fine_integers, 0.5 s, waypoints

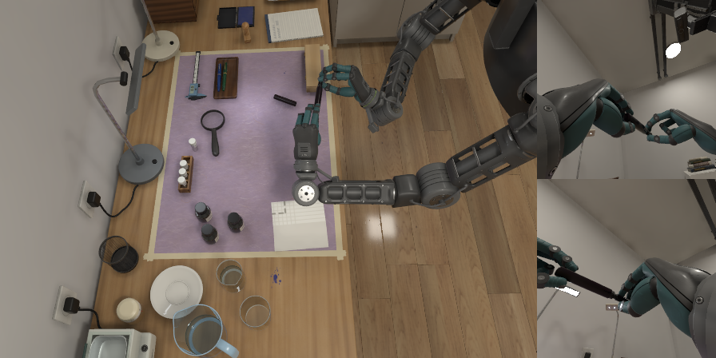R 531 -24 254, 98 -19 0, -4 -21 98, 9, tips 16 33 124, 24 55 126, 6 59 124, -10 43 57. L 560 89 259, -20 -98 -5, -17 9 -98, 11, tips 15 -32 125, 23 -60 126, 7 -56 125, -10 -41 60. Base. Camera 624 814 1243, 6 -47 -88, -100 0 -7
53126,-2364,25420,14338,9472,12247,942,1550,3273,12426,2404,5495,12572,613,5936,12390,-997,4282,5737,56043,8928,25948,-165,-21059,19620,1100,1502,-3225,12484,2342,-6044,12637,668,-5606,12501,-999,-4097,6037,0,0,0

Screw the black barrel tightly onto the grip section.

53142,-2391,25424,14340,9464,12240,0,1762,4147,12217,2209,4791,12372,613,5734,12395,-995,4280,5698,56043,8928,25948,-5543,-22624,21711,1777,1510,-2782,12499,2290,-6494,12658,669,-6058,12497,-999,-4100,6073,7,60,5
